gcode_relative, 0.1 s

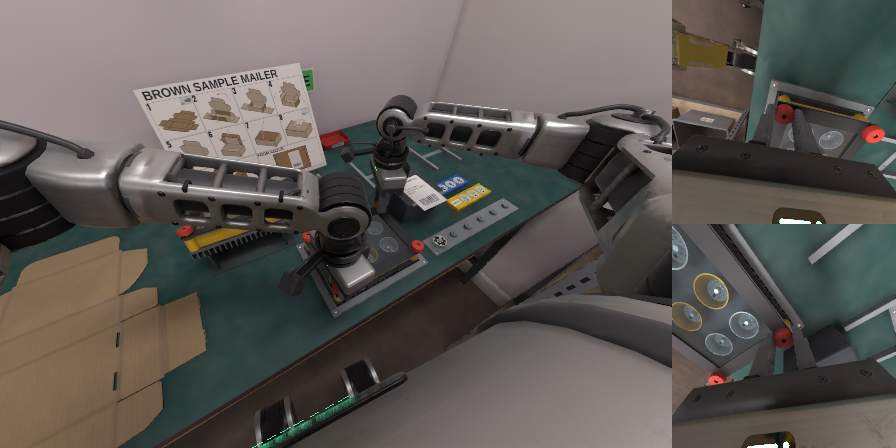R 434 -282 72, 0 0 -100, 96 -28 0, 25. L 275 -105 72, 0 0 -100, 99 15 0, 25. Base. Head -23 50. Camera 111 -30 463, 59 -25 -77, -39 -92 0

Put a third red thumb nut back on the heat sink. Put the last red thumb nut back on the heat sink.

T1 G91 G1 X0.0 Y0.0 Z0.0 A0.0 B0.0 C5.9 S19.4
T2 G91 G1 X0.0 Y0.0 Z-0.5 A0.0 B0.0 C6.2 S19.4
